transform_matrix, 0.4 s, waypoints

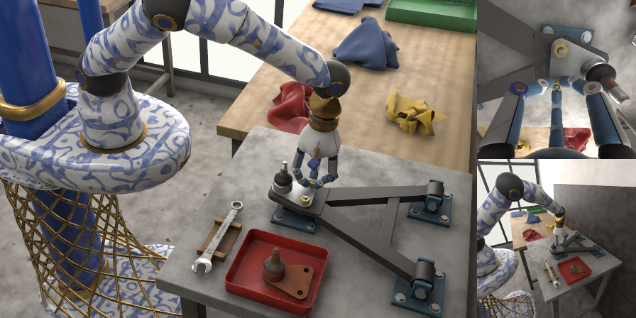R 547 26 76, -4 -1 -100, -91 42 3, 12, tips 0 -13 146, 13 6 146, -12 7 145. Base. Camera 692 -812 801, -28 73 -62, 93 36 0
matrix: -0.417 -0.908 -0.037 0.547 -0.909 0.418 -0.009 0.026 0.023 0.030 -0.999 0.076; gripper: 0.012; thumb: 0.000 -0.013 0.146; index: 0.013 0.006 0.146; middle: -0.012 0.007 0.145
base: 0.000 0.000 0.000

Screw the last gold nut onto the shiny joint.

matrix: -0.969 -0.242 -0.042 0.547 -0.242 0.970 -0.007 0.027 0.042 0.004 -0.999 0.075; gripper: 0.000; thumb: 0.000 -0.002 0.141; index: -0.004 -0.003 0.136; middle: 0.000 -0.001 0.138
base: 0.000 0.000 0.001
